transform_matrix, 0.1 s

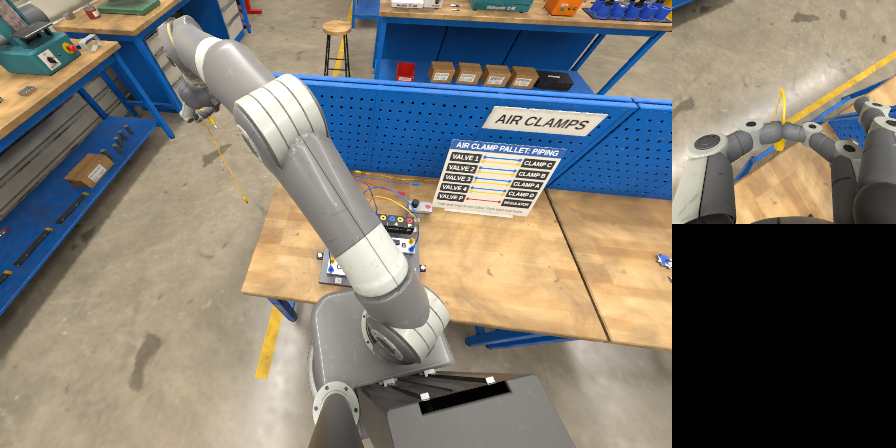R 776 422 421, 46 28 -84, 60 -80 6, 0, tips 0 -12 158, 30 94 177, 0 5 161, -30 94 177. Base. Camera 7 145 889, 51 -10 -85, -19 -98 0
matrix: 0.657 0.599 0.458 0.776 0.533 -0.799 0.279 0.422 0.533 0.061 -0.844 0.421; gripper: 0.000; thumb: 0.000 -0.012 0.158; index: 0.030 0.094 0.177; middle: 0.000 0.005 0.161; ring: -0.030 0.094 0.177
base: 0.000 0.000 0.000

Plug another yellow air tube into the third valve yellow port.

matrix: 0.653 0.599 0.464 0.780 0.531 -0.798 0.284 0.438 0.541 0.061 -0.839 0.414; thumb: 0.000 0.013 0.138; middle: 0.000 -0.032 0.126
